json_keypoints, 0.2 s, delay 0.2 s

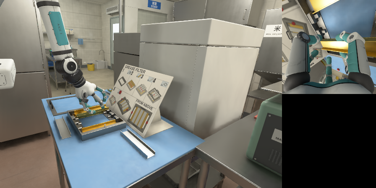R 489 -104 81, 53 9 -84, -27 96 -7, 70, tips 0 -43 147, 41 -14 147, 25 35 146, -25 34 147, -41 -13 147. Base. Camera 221 -859 408, 56 77 -32, 82 -58 4
{"arm": {"points": [425.4, -114.1, 182.0, 501.0, -146.8, 83.9, 477.1, -60.4, 77.8], "thumb": [0.0, -42.9, 146.9], "index": [41.0, -14.0, 146.8], "middle": [25.1, 35.4, 146.1], "ring": [-24.8, 34.4, 146.6], "little": [-40.7, -13.4, 146.8]}, "base": [0.0, 0.0, 0.000]}

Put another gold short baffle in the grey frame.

{"arm": {"points": [428.0, -113.4, 176.9, 502.3, -146.5, 78.5, 479.7, -62.4, 71.9], "thumb": [0.0, -43.5, 146.2], "index": [37.9, -8.1, 145.8], "middle": [26.0, 28.4, 146.1], "ring": [-25.2, 34.2, 146.5], "little": [-40.3, -13.0, 147.1]}, "base": [-0.1, -0.2, 0.000]}
